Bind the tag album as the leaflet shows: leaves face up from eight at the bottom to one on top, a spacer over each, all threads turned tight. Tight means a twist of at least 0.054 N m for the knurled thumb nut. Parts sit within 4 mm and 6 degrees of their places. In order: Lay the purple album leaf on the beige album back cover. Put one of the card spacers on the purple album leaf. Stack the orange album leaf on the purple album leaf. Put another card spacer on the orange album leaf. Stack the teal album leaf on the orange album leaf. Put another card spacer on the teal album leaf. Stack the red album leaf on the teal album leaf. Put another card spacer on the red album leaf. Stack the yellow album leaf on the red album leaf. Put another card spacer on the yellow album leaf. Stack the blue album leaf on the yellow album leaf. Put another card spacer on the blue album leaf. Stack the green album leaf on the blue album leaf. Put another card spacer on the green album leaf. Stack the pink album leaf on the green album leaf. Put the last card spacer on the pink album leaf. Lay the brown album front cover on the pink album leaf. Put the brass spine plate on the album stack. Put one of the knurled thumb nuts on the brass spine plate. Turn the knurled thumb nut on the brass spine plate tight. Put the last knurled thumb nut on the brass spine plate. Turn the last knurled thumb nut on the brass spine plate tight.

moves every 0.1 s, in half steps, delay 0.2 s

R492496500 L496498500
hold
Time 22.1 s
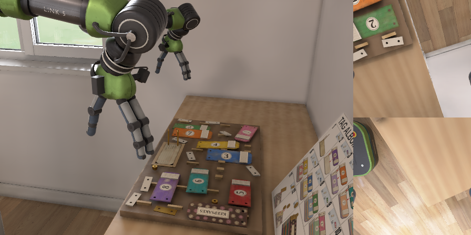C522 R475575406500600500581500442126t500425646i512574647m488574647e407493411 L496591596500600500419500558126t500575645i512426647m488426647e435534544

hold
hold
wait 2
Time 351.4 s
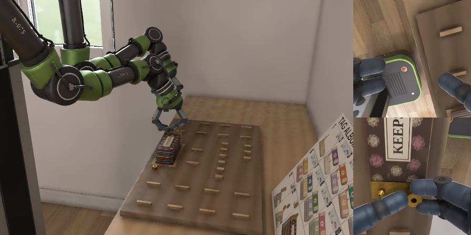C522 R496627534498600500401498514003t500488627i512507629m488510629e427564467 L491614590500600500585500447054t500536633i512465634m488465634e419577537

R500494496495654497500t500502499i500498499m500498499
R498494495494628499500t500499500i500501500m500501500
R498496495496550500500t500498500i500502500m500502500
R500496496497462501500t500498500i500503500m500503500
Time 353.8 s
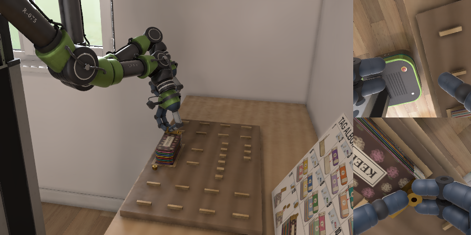C522 R496627534499600502442498582004t500488628i512508629m488509630e436553479 L490614590500600500585500447054t500536633i512465634m488465634e419577536

Rt500498500i500503500m500503500
hold
Rt500500499i500502499
Rm500500499
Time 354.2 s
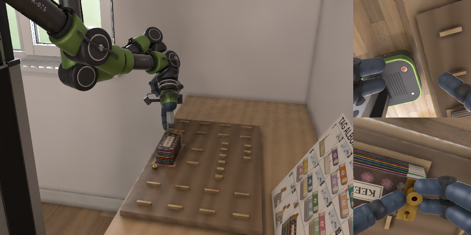C522 R496627534500600500484500599010t500485629i512511630m488513631e442544486 L491614590500600500585500447054t500536633i512465634m488465634e419577536

Rt500501500
hold
R498498499500478500500
R498500499500432500500
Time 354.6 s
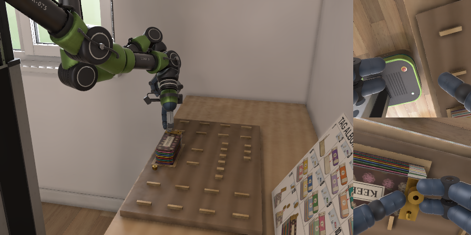C522 R496627534500600500486500599011t500485628i512513629m488514630e443543486 L490614590500600500585500447054t500536633i512465634m488465634e419577536

R498500499500386500500
R498500499500354500500
R499498497501340498500i500501501m500502501
R498496499499334497500
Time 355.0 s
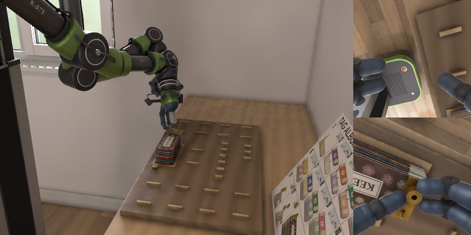C522 R496627534499600501460499592011t500486628i512513629m488514630e439549483 L491614590500600500585500447054t500536633i512465634m488465634e419577536

R500496500500334496500m500501500
R500496500500334496500t500499500
R500496500502340496500t500499501i500496501m500495500
R500496500503356495500t500499501
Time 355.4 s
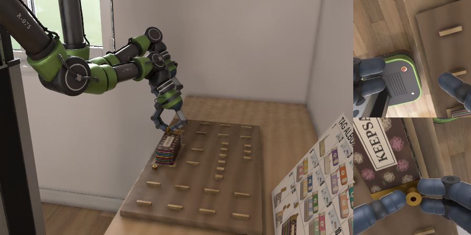C522 R496627534498600500405498530012t500485628i512514630m488515631e429562470 L490614590500600500585500447054t500536633i512465634m488465634e419577536

Ri500496500m500495500
R500498500504488497500i500495500m500495500
R501498498503564499500i500495500m500498500
R499498497500618500500t500502499i500499499m500499499
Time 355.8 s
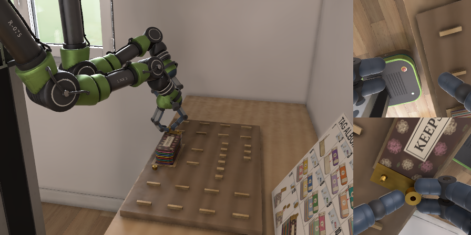C522 R496627534499600498411499454010t500484629i512511631m488511631e425568461 L491614590500600500585500447054t500536633i512465634m488465634e419577536

R501498498501648498500t500506497i500498498m500497498
R502498496499662497500t500509494i500496496m500494496
R502496496497668496500t500510494i500494497m500492496
R500494496497668496500i500495497
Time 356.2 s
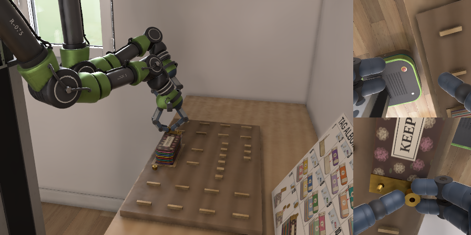C522 R495627534498600500400498496007t500485629i512508630m488509630e427565465 L490614590500600500585500447054t500536633i512465634m488465634e419577537

R498494495497666496500t500506497i500496498m500494497
R498494495495652497500t500501499i500499499m500499499
R499492493494618499500t500499500i500501500m500501500
R499494493496532500500t500497500i500503500m500503500
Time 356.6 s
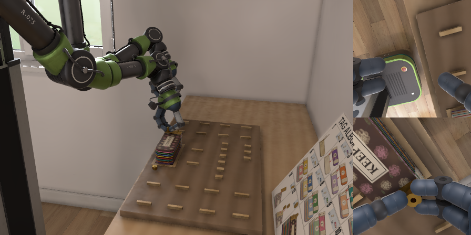C522 R495627534498600502433498574004t500487627i512507629m488509630e434555478 L491614590500600500585500447054t500536633i512465634m488465634e419577536

R500494496498446499500t500497500i500503500m500503500
R497498496498382499500
R497496496498352499500t500501500
R499496497499340497500t500502500
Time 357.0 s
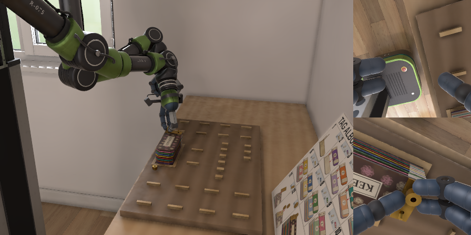C522 R496627534499600501462499592009t500484628i512510629m488511630e439549483 L491614590500600500585500447054t500536633i512465634m488465634e419577536

R501496498499336497500
R501498498499334497500
R500498500502336496500
R500496500502350496500
